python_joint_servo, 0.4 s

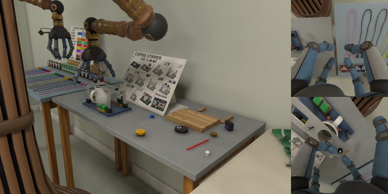R joints 18 53 -104 114 51 -93 9, 399 104 140, 0 0 -100, 0 100 0, 24, tips 0 -22 162, 123 0 173, 0 22 161, -124 0 173. L joints 94 89 -121 139 65 -71 3, 366 425 234, 0 0 -100, -69 72 0, 48, tips 0 34 179, 34 0 179, 0 -34 179, -34 0 179. Torso joints 522. Base. Camera -282 -1000 452, 66 68 -31, 72 -69 1
right.servo_j([0.315, 0.931, -1.817, 1.983, 0.888, -1.631, 0.159])
right.gripper.move(0.024)
right.move_thumb(0.000, -0.022, 0.162)
right.move_index(0.123, 0.000, 0.173)
right.move_middle(0.000, 0.022, 0.161)
right.move_ring(-0.124, 0.000, 0.173)
left.servo_j([1.643, 1.550, -2.114, 2.420, 1.134, -1.238, 0.048])
left.gripper.move(0.048)
left.move_thumb(0.000, 0.034, 0.179)
left.move_index(0.034, 0.000, 0.179)
left.move_middle(0.000, -0.034, 0.179)
left.move_ring(-0.034, 0.000, 0.179)
torso.move(0.522)
base.move(0.000, 0.000, 0.000)

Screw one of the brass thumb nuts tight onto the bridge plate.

right.servo_j([0.537, 0.990, -1.920, 2.170, 0.903, -1.646, 0.143])
right.gripper.move(0.028)
right.move_thumb(0.000, -0.024, 0.163)
right.move_index(0.144, 0.000, 0.159)
right.move_middle(0.000, 0.024, 0.162)
right.move_ring(-0.144, 0.000, 0.159)
left.servo_j([1.532, 1.285, -2.154, 2.373, 0.947, -1.403, 0.650])
left.gripper.move(0.049)
left.move_index(0.033, 0.000, 0.179)
